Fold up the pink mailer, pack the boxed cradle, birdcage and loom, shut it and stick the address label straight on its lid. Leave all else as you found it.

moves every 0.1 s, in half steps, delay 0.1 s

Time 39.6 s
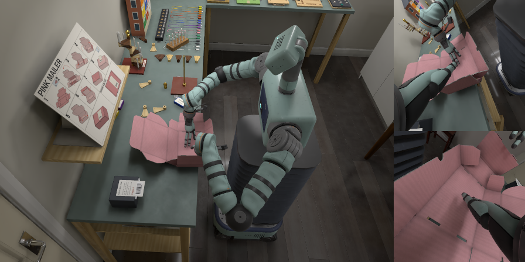C551 R499793488504596527482528406024t547587562i523621581m504628586e541751557 L512759421513596473541470414024t547413563i522380583m503372586e541729345

L497548578486474492500i500498498e435520579
Rm505483514 L501556565490478493500e459530569
L504560548493484493500e480538553
L504560534496488496500e495540540
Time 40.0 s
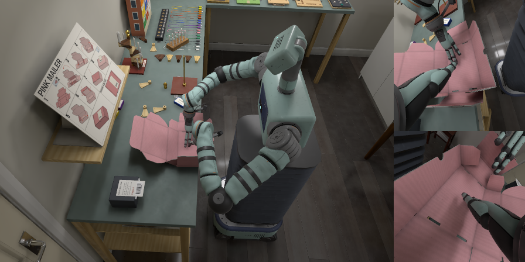C551 R499793488504596527482527406025t547587562i523621581m504629586e541751557 L512770436524591466553458426025t547413563i522379581m503372586e527732361

Rm505483515 L503558525497490497500e503542531
L505558521497492497500e508542527
L505558518497492497500e509540525
Rm505483515 L502548513499494499500e512534517
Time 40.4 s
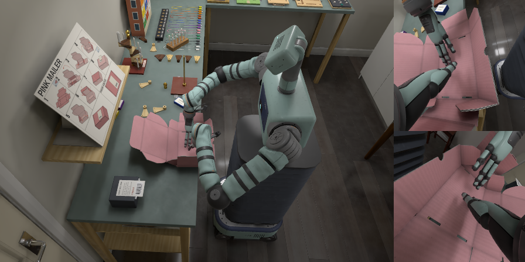C551 R499793488504596527482528406025t547587562i523621581m504629586e541751557 L513785442531588464557453433025t547413563i522379581m503372586e527743370

L502536504e514526508
L501526499e514520503
L501528499499500499500
L500524500m501501502
